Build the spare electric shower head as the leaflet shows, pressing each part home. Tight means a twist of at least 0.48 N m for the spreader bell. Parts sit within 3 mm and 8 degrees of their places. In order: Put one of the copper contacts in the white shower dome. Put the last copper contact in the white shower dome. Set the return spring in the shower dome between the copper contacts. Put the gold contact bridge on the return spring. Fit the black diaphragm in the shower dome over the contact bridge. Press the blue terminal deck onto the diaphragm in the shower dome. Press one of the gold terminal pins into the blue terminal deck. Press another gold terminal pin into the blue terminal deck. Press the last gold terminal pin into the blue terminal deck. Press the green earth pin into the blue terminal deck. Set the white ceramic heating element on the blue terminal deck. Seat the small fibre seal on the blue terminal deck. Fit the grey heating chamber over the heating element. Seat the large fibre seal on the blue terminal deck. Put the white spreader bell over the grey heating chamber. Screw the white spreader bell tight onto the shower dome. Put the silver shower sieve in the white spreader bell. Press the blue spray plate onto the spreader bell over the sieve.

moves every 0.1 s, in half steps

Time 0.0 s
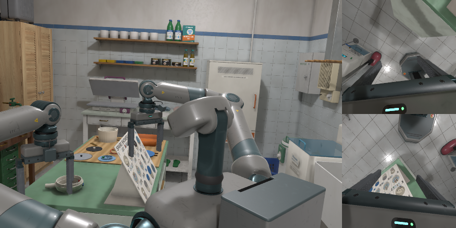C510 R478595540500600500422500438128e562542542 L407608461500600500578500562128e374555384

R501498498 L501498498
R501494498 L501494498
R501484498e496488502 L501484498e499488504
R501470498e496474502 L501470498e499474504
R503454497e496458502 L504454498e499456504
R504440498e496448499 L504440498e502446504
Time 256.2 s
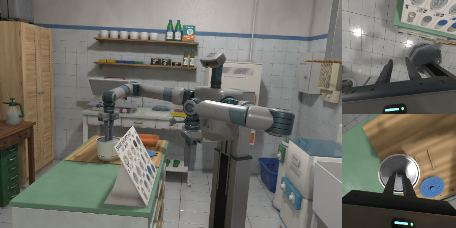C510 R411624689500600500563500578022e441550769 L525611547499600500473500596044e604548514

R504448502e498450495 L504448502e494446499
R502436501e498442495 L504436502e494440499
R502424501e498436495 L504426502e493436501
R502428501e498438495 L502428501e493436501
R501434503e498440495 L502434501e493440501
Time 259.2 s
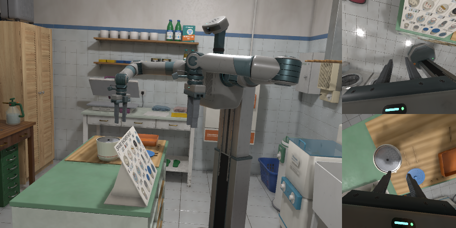C510 R430600698499600500554500584056e445514779 L525565547499600500473500596044e604502514

R596606549498482499500e525542538
R595606548498482499500
R596606549499482497500
R594606550500482500500 L504498502
R594606550500482500500
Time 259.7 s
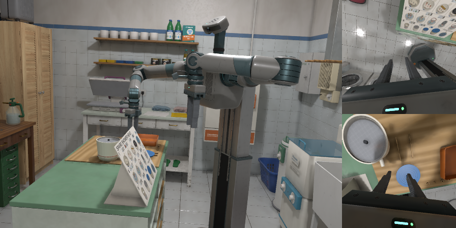C510 R448622708499600500542500591056e451523787 L525565547499600500473500596044e604502514

R592608549500482500500e523552521
R589608545498484499500e520552513
R577598538498488499500
R558584531500490500500
R535554519500494500500
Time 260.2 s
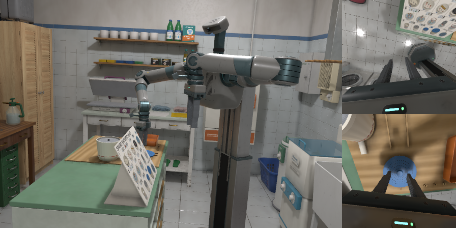C510 R464643716500600500533500594056e455534790 L525565547499600500473500596044e604502514

R518528509
hold
hold
hold
R500516500500500500494
R501530498
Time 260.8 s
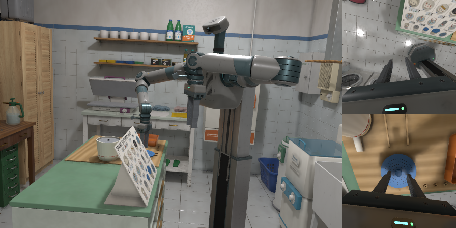C510 R465645717500600500533500595052e456536790 L525565547499600500473500596044e604502514

R501540498
R501536498
R500524500
R502512501
hold
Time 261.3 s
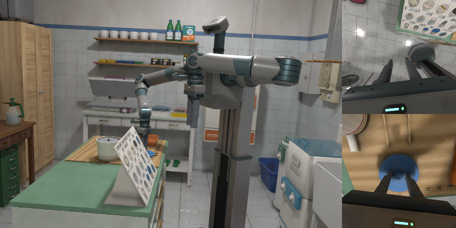C510 R465652716500600500533500595050e455540788 L525565547499600500473500596044e604502514

hold
hold
R502498501500500500460
R502498501500500500460
R502498501500500500470
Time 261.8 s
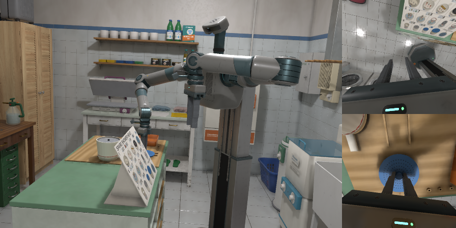C510 R465652716500600500533500595026e455540788 L525565547499600500473500596044e604502514

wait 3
R502470501e495478504
R500438500
R496404498500498500500
R493386496500496500500
R485376490500492500500e499440515
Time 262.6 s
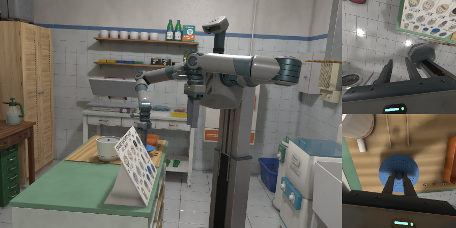C510 R464642716500600500532500595026e456533791 L525565547499600500473500596044e604502514

R474376481501492498500e492438507
R458384469501490498500e481438490
R441396457501488498500
R424418446500486500500
R412438435500484500500
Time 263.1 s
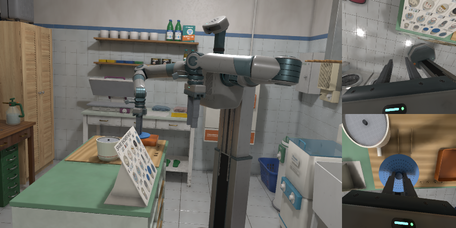C510 R456619710500600500526500597026e452522789 L525565547499600500473500596044e604502514

R403462431500482500500
R399478426500482500500e453482423
R396490427499482502500
R398496428499482502500
R413506438499486502500
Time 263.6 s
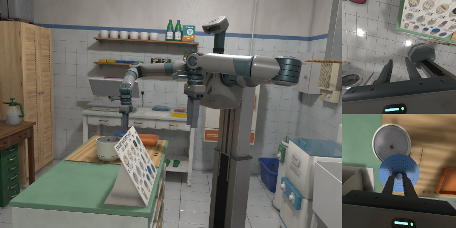C510 R434613695501600500512499599026e444518775 L525565547499600500473500596044e604502514

R433514451499490502500
R460516472499494502500
hold
hold
hold
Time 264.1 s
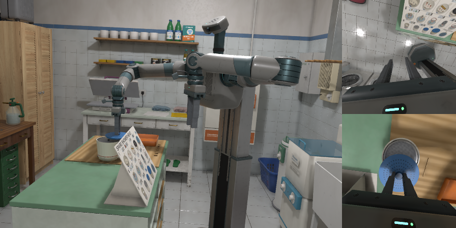C510 R425615688501600500508500600026e440520767 L525565547499600500473500596044e604502514

hold
hold
R478504502
R457508504
R438512506
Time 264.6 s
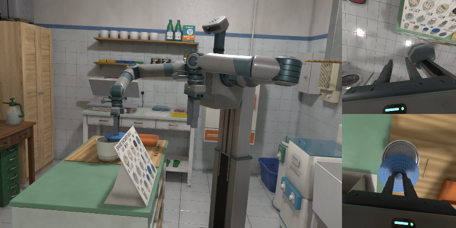C510 R422616688500600500508500600026e440520767 L525565547499600500473500596044e604502514

R433514507499500502500e492502480
R443516506
R459518505
R478518502
R492516502
